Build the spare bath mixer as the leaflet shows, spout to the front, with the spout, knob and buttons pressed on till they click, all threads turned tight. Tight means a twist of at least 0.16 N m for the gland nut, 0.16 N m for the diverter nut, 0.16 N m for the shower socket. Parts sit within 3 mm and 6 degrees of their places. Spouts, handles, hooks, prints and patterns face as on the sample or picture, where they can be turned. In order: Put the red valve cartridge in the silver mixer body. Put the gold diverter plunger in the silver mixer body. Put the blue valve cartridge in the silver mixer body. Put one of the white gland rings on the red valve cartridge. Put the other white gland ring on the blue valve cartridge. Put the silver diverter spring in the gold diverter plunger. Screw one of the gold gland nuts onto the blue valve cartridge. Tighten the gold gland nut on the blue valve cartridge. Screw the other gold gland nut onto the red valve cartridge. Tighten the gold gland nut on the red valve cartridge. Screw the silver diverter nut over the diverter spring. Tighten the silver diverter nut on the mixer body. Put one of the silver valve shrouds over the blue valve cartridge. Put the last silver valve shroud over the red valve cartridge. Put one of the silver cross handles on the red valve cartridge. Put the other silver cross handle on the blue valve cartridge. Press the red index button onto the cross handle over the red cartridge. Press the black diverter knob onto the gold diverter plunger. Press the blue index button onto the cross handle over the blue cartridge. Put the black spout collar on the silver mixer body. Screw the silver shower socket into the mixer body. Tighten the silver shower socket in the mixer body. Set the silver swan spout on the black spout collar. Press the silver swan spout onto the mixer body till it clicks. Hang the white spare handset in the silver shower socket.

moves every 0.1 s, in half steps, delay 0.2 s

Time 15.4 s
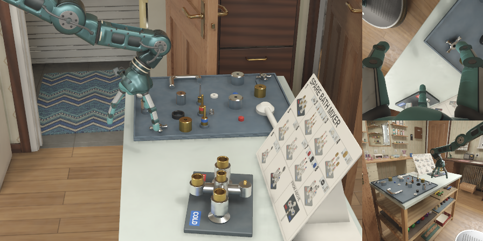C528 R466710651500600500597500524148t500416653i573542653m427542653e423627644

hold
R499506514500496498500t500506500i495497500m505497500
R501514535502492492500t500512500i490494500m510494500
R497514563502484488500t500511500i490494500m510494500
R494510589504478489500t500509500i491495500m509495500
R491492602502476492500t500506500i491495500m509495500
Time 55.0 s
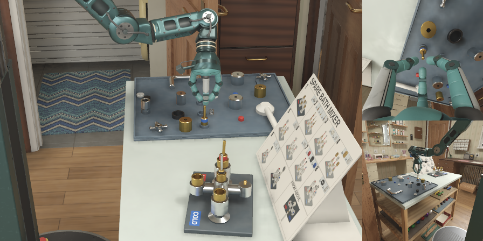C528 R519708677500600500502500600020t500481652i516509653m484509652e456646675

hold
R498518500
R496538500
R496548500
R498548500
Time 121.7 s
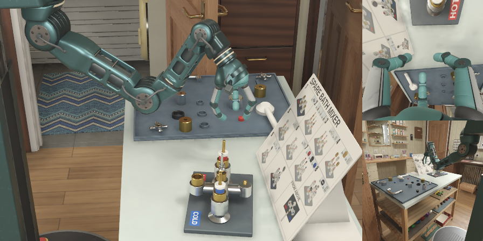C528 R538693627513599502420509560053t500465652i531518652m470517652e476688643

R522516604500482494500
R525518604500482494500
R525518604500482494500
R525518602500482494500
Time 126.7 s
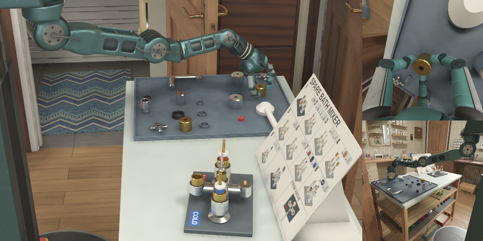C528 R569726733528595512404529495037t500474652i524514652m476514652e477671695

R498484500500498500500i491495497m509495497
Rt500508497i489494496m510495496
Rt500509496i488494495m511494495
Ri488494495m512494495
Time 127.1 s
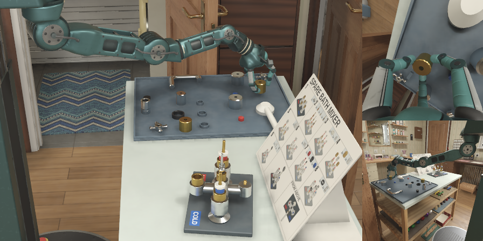C528 R569722733528595513404529495037t500474652i524514652m477513652e477672695

Rt500509497i488494495
R500494500i488494495m511494495
R500486500i488494495e500484500
R500474500e500472500
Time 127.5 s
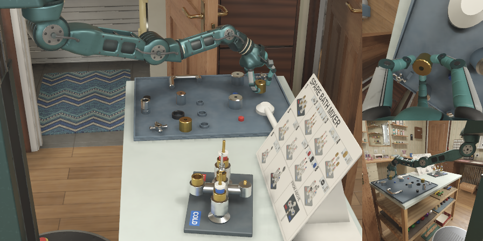C528 R569722733528595513404529495037t500474652i524514652m477513652e477672695

R500466500e500464500
R500460500e500462500
R500452500e500462500
R500450500i487494495m511495496e500462500
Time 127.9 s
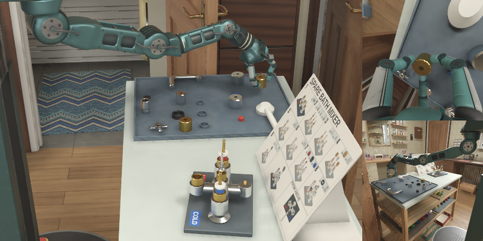C528 R569715733528595513404529495037t500474652i524514652m477513652e477665695

R498456500i487494495m511495496e500462500
R498458500i487494495m511495496e500460500
R498460500i487494495m512495496e500460500
R500458498i487494495m512495496e500460500
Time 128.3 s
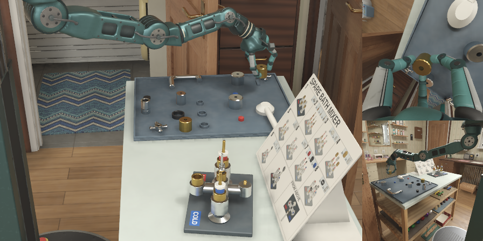C528 R569705733528595513404529495037t500474652i524514652m477513652e477657695

R500460498i487494495m512495495e500460500
R500458500i487495495m512495495e500458500
R500458500i487495495m512495495e500458500
R500456500i487495495m512495495e500458500
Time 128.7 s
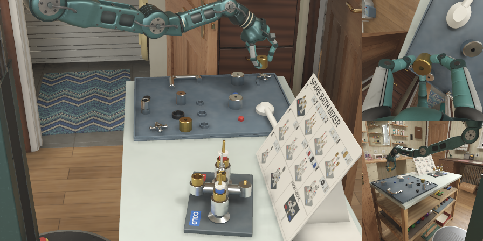C528 R569697733528595513404529495037t500474652i524514652m477513652e477648695

R500458500i487495495m512495495e500460500
R500460500i487495495m512495495e500462500
R498462500i487495495m512495496e500464500
R500462500i487495495m512495496e500462500
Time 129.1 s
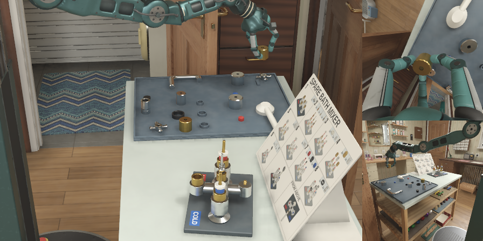C528 R569689733528595513404529495037t500474652i524514652m477513652e477641695

R500466500i487495495m512495495e500464500
R500464500i487495495m512495495e500464500
R498460498i487495495m512495495e500464500
R498458498i487495495m512495495e500460500
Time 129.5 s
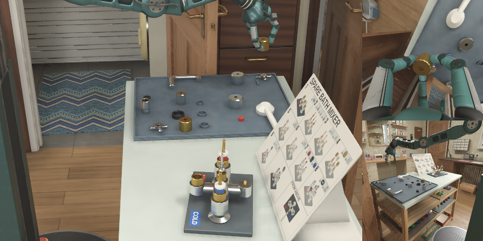C528 R569680733528595513404529495037t500474652i524514652m477513652e477631695

R500458500i487495495m512495495e500456500
R500458500i487495495m512495495e500458500
R500458500i487495495m512495495e500460500
R500458500i486495495m512495495e500460500
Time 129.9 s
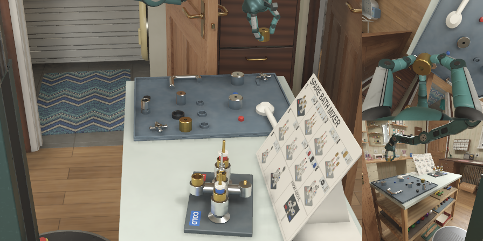C528 R569671733528595513404529495037t500474652i524514652m477513652e477622695

R500460500i486495495m512495495e500462500
R498462500i486495494m512495495e500462500
R498466500i486495494m512496495e500460500
R500472500i486496495m512496495e500460500
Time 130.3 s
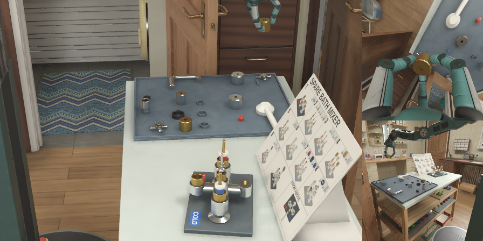C528 R569664733528595513404529495037t500474652i524514652m477513652e477616695

R500482500i487496495m512496495e500472500
R500490500i487496495m512496495e500488500
Ri486496495m512496495
Ri486496495m512496495
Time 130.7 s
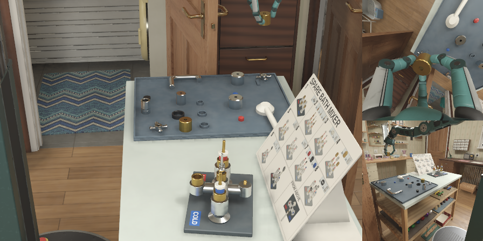C528 R569659733528595513404529495036t500474652i524514652m477513652e477608695

Ri486496495m512496495
Ri486496494m512496495
R500496498i486496494m513496495
R500498482500504500500i486496494m513496495
R503500460500508500500i486496495m513496495
R505500432500512500500i486496495m513496495
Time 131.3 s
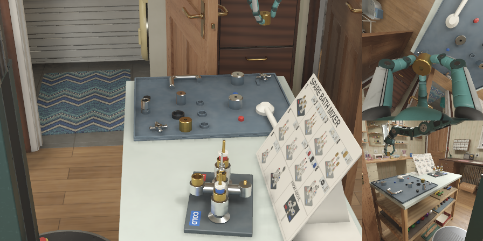C528 R569659732528595513404529495036t500474652i524514652m477513651e477609695

R507500408500514500500i486496495m513496495
R506502394500516500500i486496495m513496495
R504500392500518500500i486496495m513496495
R504500392500520500500t500508497i486496495m513496495
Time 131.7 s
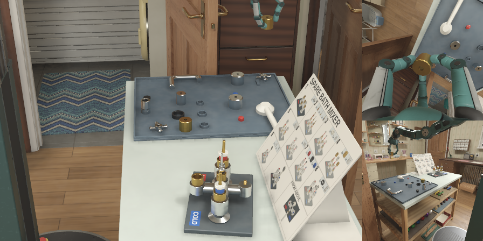C528 R570659717529595510404529504036t500474652i524514652m477513651e475619686

R504500394500518500500i486496494m513496495
R504500392498518500500i486496494m513496495
R504500392498518500500i486496495m513496495
R504500392500518500500i486496495m513496495
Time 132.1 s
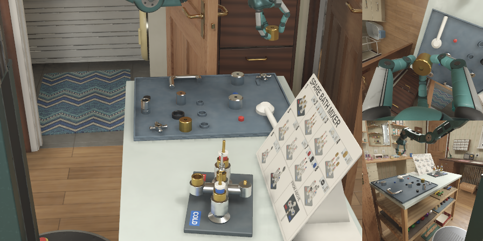C528 R571659693531595506406529517037t500474652i524514652m477513651e475626676

R504498392500518500500i486496495m513496495
R502498392500518500500i486496495m513496495
R502498394500518500500i486496495m513496495
R502500394500518500500i486496495m513496495
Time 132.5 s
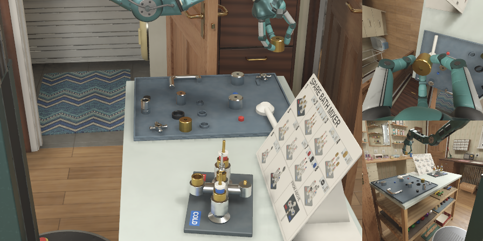C528 R572660670531595502409529529037t500474652i524514652m477513651e475628666

R504498392498518500500i486496495m513496495
R504498392498518500500i486496495m513496495
R502498392500518500500i486497495m513496495
R502498392500518500500i486497495m513495495
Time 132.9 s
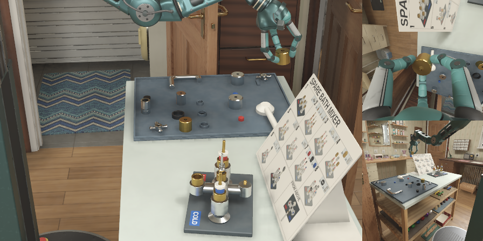C528 R573660649531595498413529540036t500474652i523513652m477513651e476627658

R502496394500516500500i486497495m513495495
R500498394500516500500i486497495m513495495
R500498394498518500500i486497495m513495495
R500496394498518500500i486497495m513495495
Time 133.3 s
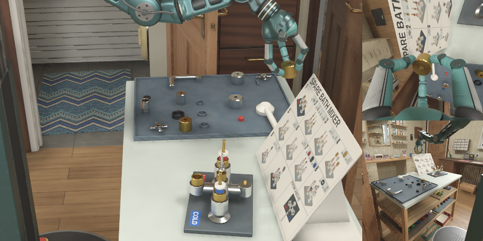C528 R573660623530595494419529552036t500474652i523513652m477513651e478621645

R499496400500516500500i486497495m513495495
R497496420500514500500i486497495m513495495
R497496442500510500500i486497495m513495495
R498496468i486497495m513495495
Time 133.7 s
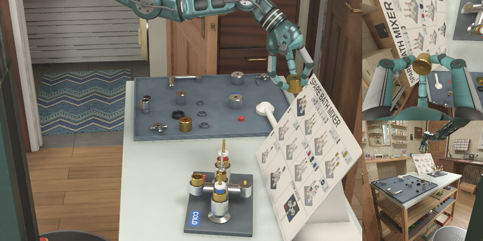C528 R573659601529595490427528562036t500474652i523513652m477513651e481611636

Ri486497495m513495495
Ri486497495m513495495
Ri486497495m513495495
Ri486497495m513495495
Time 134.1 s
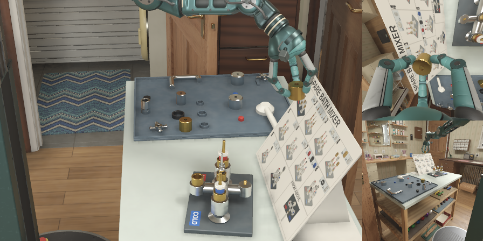C528 R573659595528595490428528564036t500474652i523513652m477513651e481607633

Ri486497495m513495495
Ri486497495m513495495 B500500502
Ri486497495m513495495 B500500508
Ri486497495m513495495 B500500518
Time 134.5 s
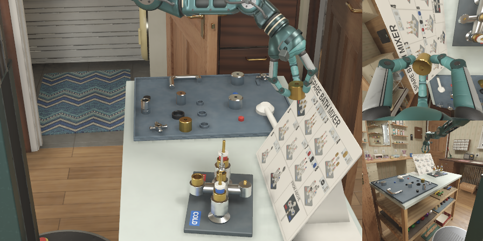C528 R573659595528595489428528564036t500474652i523513652m477513651e481607634

Ri486497495m513495495 B500500530
R500498504i486497495m514495495 B500500541
R500498506i486497495m514495495 B500500550
Ri486497495m514495495 B500500558
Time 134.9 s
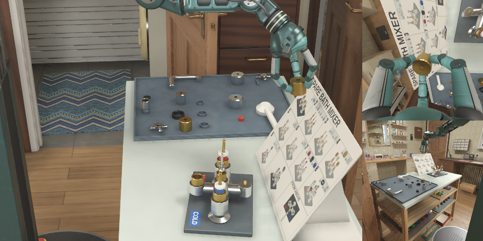C528 R576659607529595491425528559036t500474652i523513652m477513651e483607641

R499500504i486497495m513495495 B500500564
Ri486497495m513495495 B500500570
Ri486497495m513495495 B500500575
Ri486497495m514495495 B500500579
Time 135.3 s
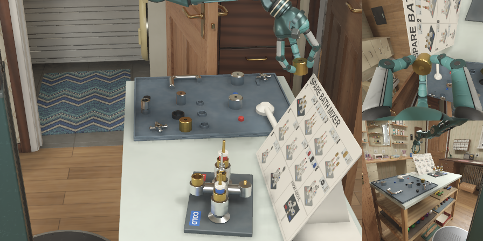C528 R583659643530595497415528545036t500474652i523513652m477513652e484607661

R499498502i486497495m514495495 B500500581
Ri486497495m513495495 B500500580
Ri486497495m513495495 B500500579
Ri486497495m514495495 B500500576
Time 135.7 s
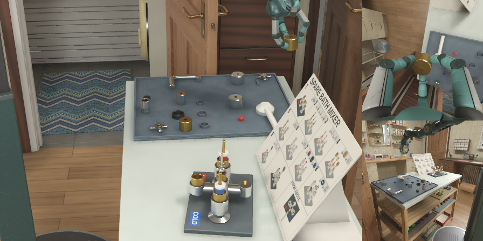C528 R581659690530595504407528524036t500474652i523513652m477513652e481607684

Ri486497495m514495495 B500500572
Ri486497495m514495495 B500500565
R500498497i486497495m514495495 B500500558
Ri486497495m513495495 B500500550
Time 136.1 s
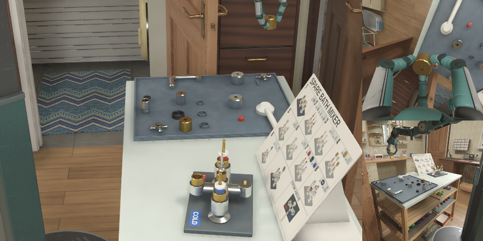C528 R571659728529595509404528505036t500474652i523513652m477513652e475607700

Ri486497495m513495495 B500500541
Ri486497495m514495495 B500500530
R502498496t500507498i486497495m514495495 B500500520
Ri486497495m514495495 B499500509
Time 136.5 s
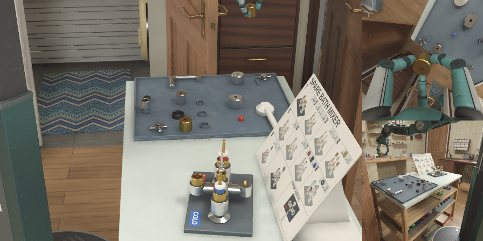C528 R557659758527595514405528489036t500474652i523513652m477513652e467607715

R502500496i486498495m514495494 B496500502
Ri486498495m514495494 B489500499
Ri486498495m514495494 B479500499
R496494495502500499500t500508497i486498495m513496495 B469500500
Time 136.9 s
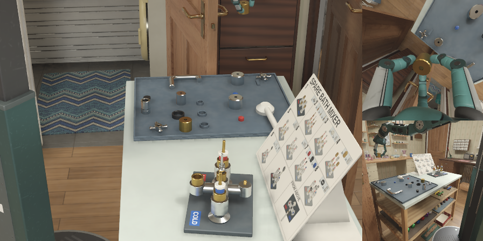C528 R554659761526595515405528486036t500474653i523513652m477513652e465607715

Ri486498495m513496495 B460500500
Ri486498495m513496495 B452500501
Ri486498495m513496495 B445500501
Ri486498495m513496495 B440500501
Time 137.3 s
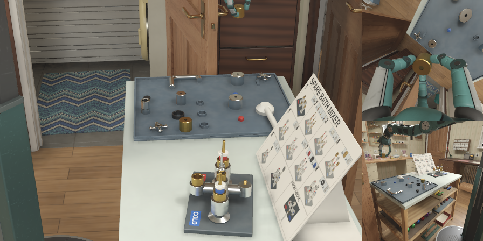C528 R546659749527595515405529487036t500474652i523514652m477513652e455608701

Ri486498495m513496495 B436500500
Ri486498495m513496495 B432500500
Ri486498495m513496495 B430500500
Ri486498495m513496495 B431500500
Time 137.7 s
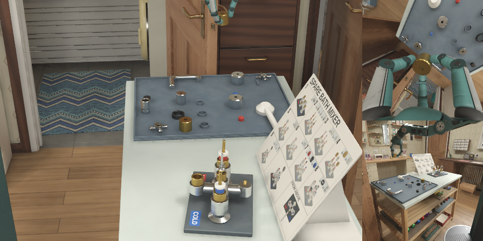C528 R532659731527595515405529486036t500474652i523514652m477513652e443608686

Ri486498495m513496495 B432500500
Ri486498495m513496495 B434500500
Ri486498495m513496495 B439500501
Ri486498495m513496495 B444500501
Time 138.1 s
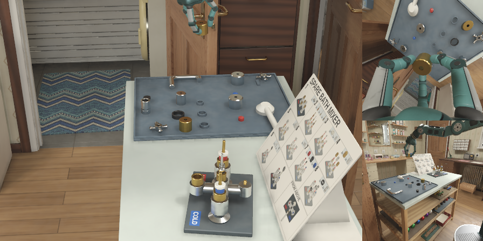C528 R511659704527595515405529487036t500474652i523514652m477513652e421608656

Ri486498495m513496495 B451500500
Ri486498495m513496495 B458500500
Ri486498495m513496495 B467500500
Ri486498495m513496495 B476500500
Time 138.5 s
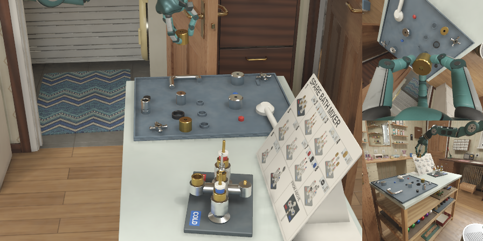C528 R497659685527595515405529486036t500474652i523514652m477513652e407608639

Ri486498495m513496495 B485500500
Ri486498495m513496495 B494500499
Ri486498495m513496495 B503500494
Ri486498495m513496495 B510500484
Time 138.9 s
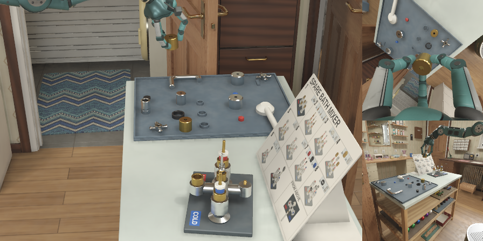C528 R491659678527595516405529486036t500474652i523514652m477513652e403608633

Ri486498495m513496495 B517500472
R504502499i486498495m513496494 B523499461
Ri486498495m513496494 B528499451
Ri486498495m513495494 B533498444
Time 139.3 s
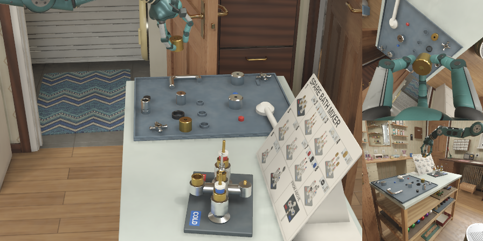C528 R500659673528595514405529492036t500474652i523514652m477513652e411608632

R501500499i486498495m513495495 B537498437
Ri486498495m513495495 B541497430
Ri486498495m513495495 B544497426
R504500498500502500500i486498495m513495495 B546497423
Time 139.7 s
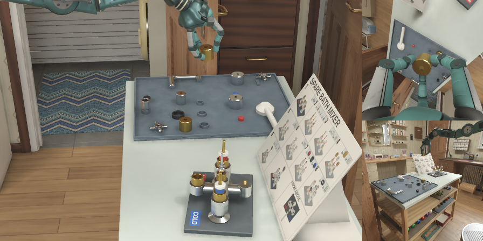C528 R524659651530595509405529509036t500474652i523514652m477513651e430608626

R504500498i486498495m513495495 B548497422
Ri486498495m513495495 B548496420
Ri486498495m513495495 B547496421
Ri486498495m513495495 B545496424
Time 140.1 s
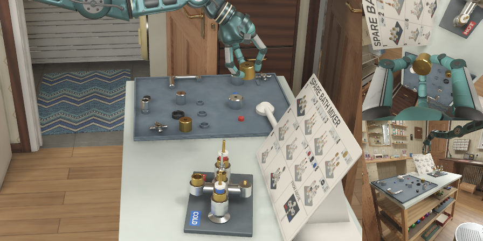C528 R551659616531595501409529531036t500474652i523513652m477513651e454608614

Ri486498495m513495495 B543497430
Ri486498495m513495495 B540497435
Ri486498495m513495495 B536497441
Ri486498495m513496495 B531498448
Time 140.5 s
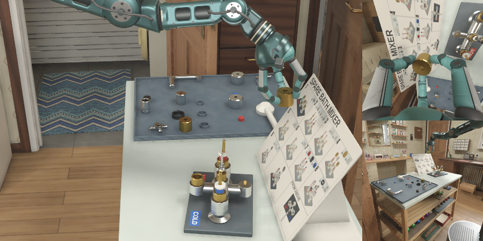C528 R567659578530595494419529551036t500474652i523514652m477513651e472608598

R498496502i486498495m513495495 B525498459
Ri486498495m513495495 B520499468
R496496504i486498495m513496495 B514499478
Ri486498495m513496495 B507499488
